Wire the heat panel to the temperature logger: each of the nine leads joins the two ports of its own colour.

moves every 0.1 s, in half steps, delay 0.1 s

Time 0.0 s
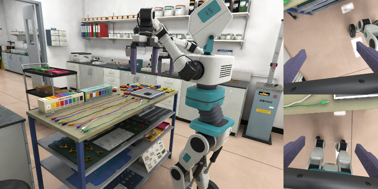C516 R545559587500600500572500569128e604504631 L501537465500600500572500569128e525483536

hold
B500500502
B500500508
B500500515
B500500523
L501500498 B500500530
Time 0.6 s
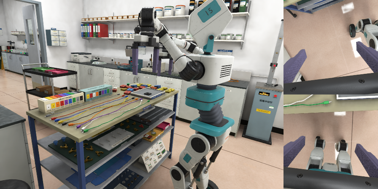C516 R542559584500600500569500572128e600504630 L504537460500600500569500572128e525483532

B500500538
B500500544
R499500497 B500500550
B500500556
L501500498 B500500562
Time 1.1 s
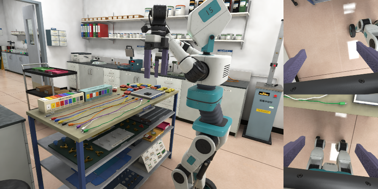C516 R533559569500600500555500583128e582504625 L518537441500600500555500583128e525483515

B500500566
B500500570
B500500574
B500500577
B500500579
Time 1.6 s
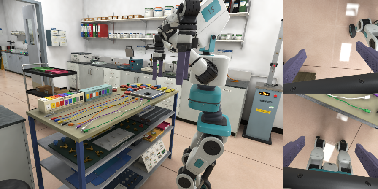C516 R525559545500600500530500595128e556504612 L546537417500600500530500595128e533483490

L501500498 B500500580
B500500581
B500500581
B500500581
B500500579
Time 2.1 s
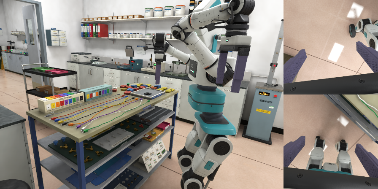C516 R525559515500600500499500600128e533504589 L584537401500600500499500600128e549483466

B500500577
R500500500 B500500574
B500500571
B500500567
B500500562
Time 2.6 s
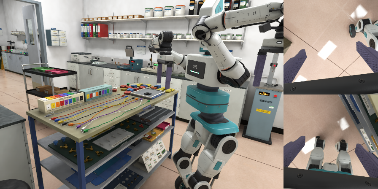C516 R532559490500600500471500596128e519504563 L621537397500600500471500596128e569483449

B500500557
L497500501 B500500551
B500500545
B500500538
B500500531
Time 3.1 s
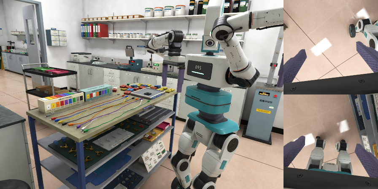C516 R541559474500600500453500588128e514504544 L646537400500600500453500589128e584483441

R499500502 B500500524
B500500517
L497500501 B500500509
B502500502
B508500499
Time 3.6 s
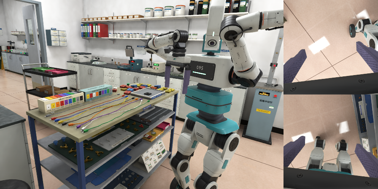C516 R543559470500600500449500586128e513504538 L652537401500600500449500586128e589483440

L498500499 B518500500
B529500500
B539500500
B546500500
B553500500
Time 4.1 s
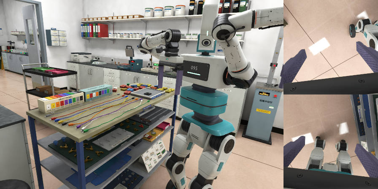C516 R529559462500600500449500586128e499504529 L637537393500600500449500586128e574483431

B559500500
B563500500
B565500500
B566500500
B565500500
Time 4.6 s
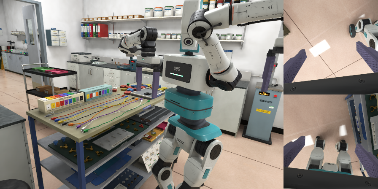C516 R498559443500600500449500586128e468504511 L607537374500600500449500586128e544483413

B563500500
B560500500
B554500500
B548500500
B540500500
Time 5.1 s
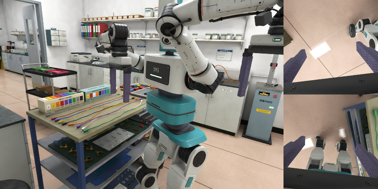C516 R471559427500600500449500586128e441504495 L579537358500600500449500586128e516483396

B531500500
B522500500
B512500500
B503500498
B499500493
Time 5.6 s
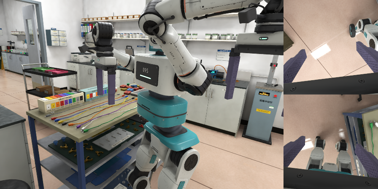C516 R461559422500600500449500586128e432504490 L570537352500600500449500586128e507483391

B499500485
R497500501 B500500476
B501500467
B501500459
L498500499 B500500452
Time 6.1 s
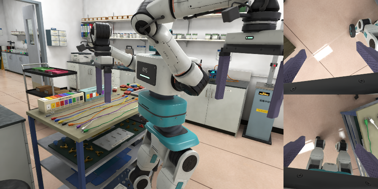C516 R456559430500600500458500591128e434504501 L557537350500600500458500591128e498483394

R499500502 B500500445
B500500439
L499498502 B500500434
B500500430
B500500426
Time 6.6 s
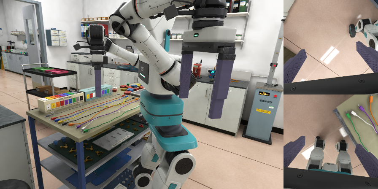C516 R447559451500600500481500598128e442504525 L525537348500600500481500598128e479483406

B500500423
B500500421
B500500420
R502500501 L500500500 B500500420
B500500421
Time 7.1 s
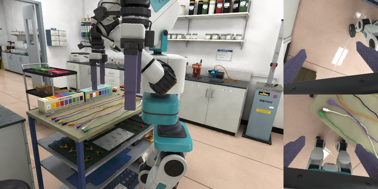C516 R442559479500600500512500599128e460504551 L486537358500600500512500599128e459483427

B500500424
B500500427
B500500430
B500500435
B500500440
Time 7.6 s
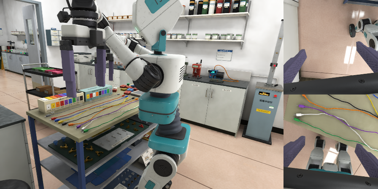C516 R446559505500600500539500592128e483504569 L454537376500600500539500592128e448483450

B500500446
B500500453
B500500461
R498500499 L501500498 B500500469
B500500477
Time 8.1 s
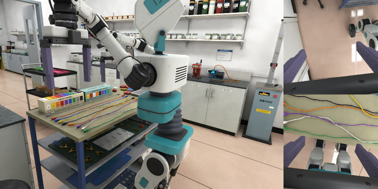C516 R451559520500600500554500584128e499504577 L438537392500600500554500584128e444483465

B500500486
R499500497 L501502498 B500500494
hold
hold
hold
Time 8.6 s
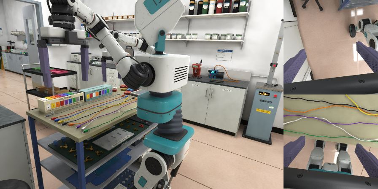C516 R452559522500600500556500583128e501504577 L436537394500600500556500583128e444483467

hold
R498502511502500501497
R493506524502500504487
R487512544504500505500
R482516565504500508474
R477520584507500512500
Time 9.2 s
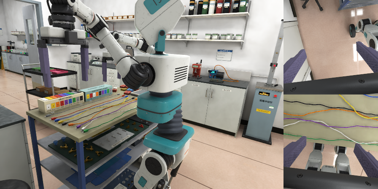C516 R450561529497600502556500583105e504506582 L436537394500600500556500583128e444483467

R473522593508500513487
R472522595509500511500
R473522597509500511487e535512538
R473522597510500514500
R474522596510500514487
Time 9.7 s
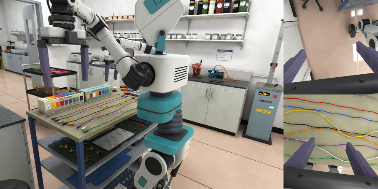C516 R443567555485598510556500583076e514511594 L436537394500600500556500583128e444483467

R474522596508500513500
R471522596508500513487
R471522596510502514500
R474522596510502514487e529516522
R474522596508500513500e530514520
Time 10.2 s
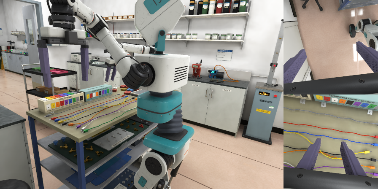C516 R436573582473595518556500583040e522517602 L436537394500600500556500583128e444483467

R472520595508500513490
R476520585509500511500
R480516573508500510497
R485512550504500508500
R491506530504500505500
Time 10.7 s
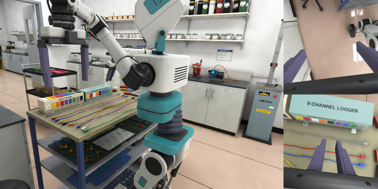C516 R429578605464590524556500583024e527522605 L436537394500600500556500583128e444483467

R497502512
hold
R500500500
hold
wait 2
L501500498500502500500
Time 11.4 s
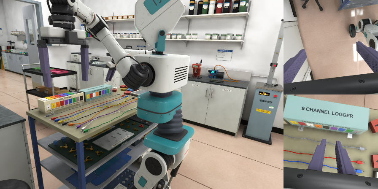C516 R429579608463589525556500583024e527522606 L436537394500600500556500583128e444483467

L502498497498502499500
L504498498498504499500e493506503
L504498498496506499500e491510503
L503498495496508499500
L504496493494508498500e491512503
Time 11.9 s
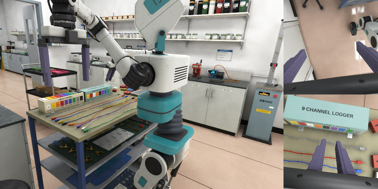C516 R428579608463589525556500583024e527522606 L436536393501600497560502580128e443484468

L507494493494510498500e485516504
L506496494495512497500e486516503
L509494494493514496500e488518504
L510492492491514496500e487520505
L510490492491516496500e484522506
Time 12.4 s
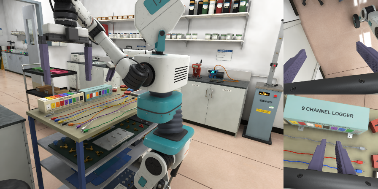C516 R429579608463589525556500583024e527522606 L439534391503599490569505572128e439489470

L510490492492518494500e482524505
L510490492490520493500e484524506
L510488492488522492500e483528508
L510484492487522491500e481532507
L510484492487524491500e481534507
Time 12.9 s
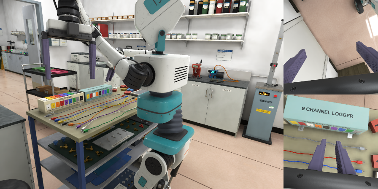C516 R429579608463589525556500583024e527522606 L442531389506598479583507556128e434497471

L511482495486526488500e481536507
L511480495485528487500e481538507
L509478497486530485500e481540507
L510476500485530483500e481544507
L508476503483532482500e481548504
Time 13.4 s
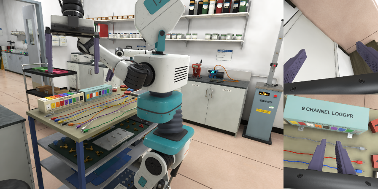C516 R429579608463589525556500583024e527522606 L444525388510592463595502530128e429507473

L505474503483534479500e482550505
L504472505482534476500e483550503
L504470508482536473500e484552502
L502470511480538469500e488556504
L499470516479538467500e489560502
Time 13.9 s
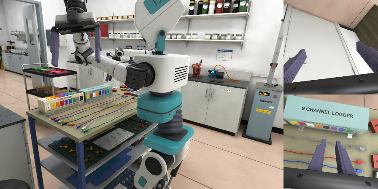C516 R429579608463589525556500583024e527522606 L445517390514580442598481497128e425522474

L497470519480538465500e488562497
L494472523481538460500e491564496
L492472526479538457500e493562496
L490472529478540454500e496566492
L486474534477538448500e500568493
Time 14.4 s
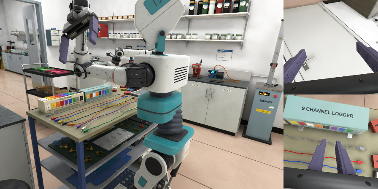C516 R428579608463589525556500583024e527522606 L444509397516559421576442471128e423540473

L486478539478536444500e502568489
L483482544477536441500e505568486
L479484546477534438500e507568483
L478488550474532434500e511568483
L476494554472530430500e517570482
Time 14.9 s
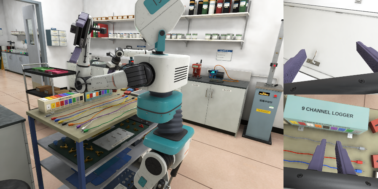C516 R429579608463589525556500583024e527522606 L438504409512529405520406474128e425559470

L474500557473528426500e519568479
L474506560472524423500e521566476
L475512563469522421500e525566474
L470512569463520429500e525562471
L454480585453524480500e510536468
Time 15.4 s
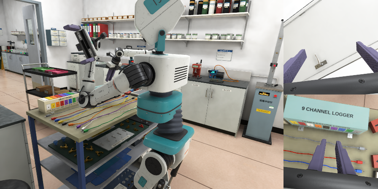C516 R429579608463589525556500583024e527522606 L431506427497493400449415508128e432578463

L438448610448538535500e494510467
L431446630449550555500e486498464
L432466643450558553500e485498461
L434490651453562545500e488500458
L436516655455566537500e489498459
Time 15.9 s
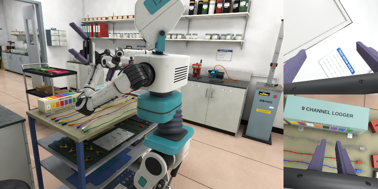C516 R429579608463589525556500583024e527522606 L413497464468441426500422562128e429580452

L439544654459570528500e489496456
L441566644461570522500e490498454
L456550615464558529500e494500452
L472516587462542542500e497500454
L490482565460526552500e499502458
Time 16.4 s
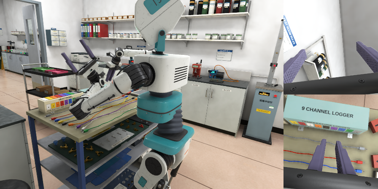C516 R428579608463589525556500583024e527522606 L401508498464410476557458571128e427580441

L494468556454510553500e501504462
L482478563446500548500e502502465
L470500569438488538500e502502465
L471518567438470531500e504502466
L467530562441456530500e504502469
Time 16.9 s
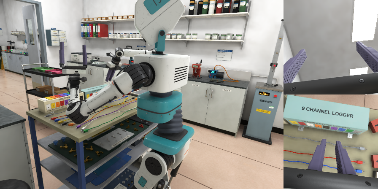C516 R428579608463589525556500583024e527522606 L396506516502404526557523579128e428580432

L456542557445448531500e502498472
L481532538461442546500e498496482
L527512518480442569500e496494495
L550506512491446581500e494492501
L550516515496450584500e492490504
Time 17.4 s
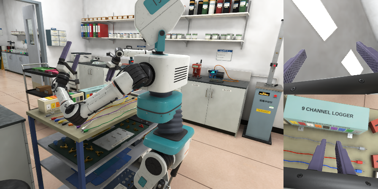C516 R429579608463589525556500583024e527522606 L396513526523423560487558580128e427579428

L541530518497454583500e492490504
R500500500 L530542520497456580500e493490503
L518550520495460579500e493490503
L507554519495464579500e494490506
L497560519493466578500e494490506
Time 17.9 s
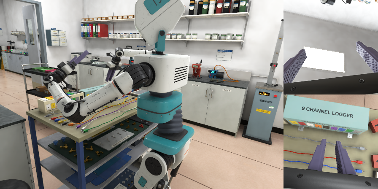C516 R429579608463589525556500583024e527522606 L403525531544453576422522559128e425577429

L486566517491468574500e494490501
L476566510491472571500e494490501
L467568506489476570500e493490503
L460568502488478567500e493490503
L453566497486482563500e494490501
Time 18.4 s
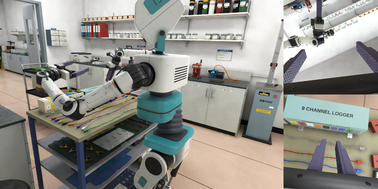C516 R429579608463589525556500583024e527522606 L396543533542491590413466537128e424574430

L448566491483484561500e493490503
L444564486482486558500e496492502
L456562490479492556500e495490504
L494568513471506560500e491482513
L526570532465518563500e487476523
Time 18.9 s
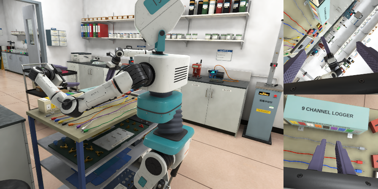C516 R429579608463589525556500583024e527522606 L385561532530529591442430541128e422571432

L532566531462522559500e486472524
L521560519464522557500e486472524
L509554508466522557500e487472523
L501546503469522554500e488472521
L494536498469522549500e490472522
